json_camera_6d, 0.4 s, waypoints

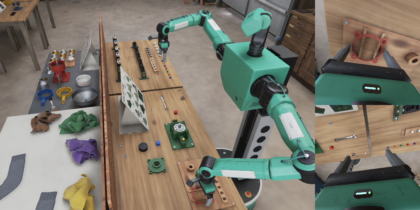R 38 -354 1717, 0 78 62, -22 -61 76, 110. L 221 431 1149, 0 78 62, -29 -60 75, 105. Base. Camera 1083, 1 -78 -62
{"right": {"position": [0.038, -0.354, 1.717], "rotation": [-0.976, 0.132, -0.173, -0.218, -0.606, 0.765], "gripper": 0.110}, "left": {"position": [0.221, 0.431, 1.149], "rotation": [-0.958, 0.175, -0.228, -0.287, -0.597, 0.749], "gripper": 0.105}, "base": [0.000, 0.000, 0.000]}

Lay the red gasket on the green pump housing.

{"right": {"position": [0.037, -0.354, 1.717], "rotation": [-0.976, 0.131, -0.174, -0.218, -0.606, 0.765], "gripper": 0.110}, "left": {"position": [0.221, 0.436, 1.153], "rotation": [-0.958, 0.173, -0.229, -0.287, -0.597, 0.749], "gripper": 0.105}, "base": [0.000, 0.000, 0.000]}
